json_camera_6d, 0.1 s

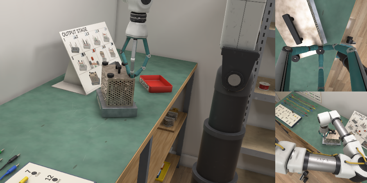R -18 -67 1251, -9 93 36, 81 28 -52, 19, tips 0 -16 198, 11 6 197, -16 9 198. Base. Camera 560, 9 -93 -36
{"arm": {"position": [-0.018, -0.067, 1.251], "rotation": [0.582, -0.241, 0.776, 0.808, 0.281, -0.518], "gripper": 0.019, "thumb": [0.000, -0.016, 0.198], "index": [0.011, 0.006, 0.197], "middle": [-0.016, 0.009, 0.198]}, "base": [0.000, 0.000, 0.000]}

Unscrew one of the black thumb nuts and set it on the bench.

{"arm": {"position": [-0.018, -0.067, 1.249], "rotation": [0.022, -0.356, 0.934, 0.995, 0.095, 0.013], "gripper": 0.004, "thumb": [0.000, -0.002, 0.193], "index": [-0.008, -0.002, 0.188], "middle": [0.008, -0.003, 0.188]}, "base": [0.000, 0.000, 0.000]}
